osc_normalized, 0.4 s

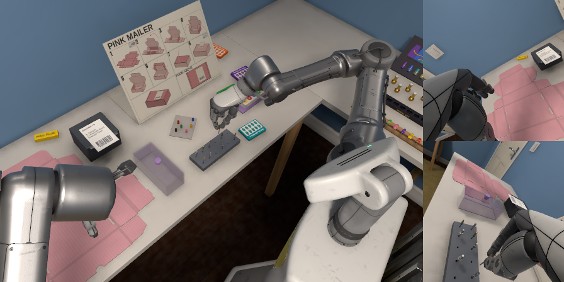R 501 -266 91, 6 8 -99, 62 78 10, 0, tips 17 42 134, 18 60 135, 7 48 69, -11 46 61. L 509 282 334, 0 0 -100, -100 0 0, 104, tips 9 10 133, 25 -112 135, 6 -113 135, -11 -113 131. Camera 142 417 977, 30 -54 -78, -82 -56 7

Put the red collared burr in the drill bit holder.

[0.029, -0.529, 0.155, -0.007, 0.018, -0.198, 1.00, 0.000, -0.007, 0.003, -0.003, 0.007, 0.001, 0.000, 0.000, 0.007, 0.000, 0.002, 0.007, 0.000, 0.000, 0.000, 0.000, 0.000, 0.000, -1.00, 0.000, 0.000, 0.000, 0.000, 0.000, 0.000, 0.000, 0.000, 0.000, 0.000, 0.000, 0.000]
